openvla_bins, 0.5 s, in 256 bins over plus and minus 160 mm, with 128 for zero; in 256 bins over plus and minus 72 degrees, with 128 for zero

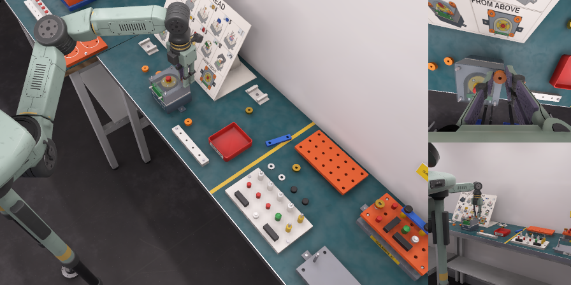R -97 -216 1382, 2 56 83, 71 58 -41, 23. Base. Camera 1144, -3 -56 -83

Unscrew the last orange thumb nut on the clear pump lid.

128 128 128 125 70 42 30 128 128 128
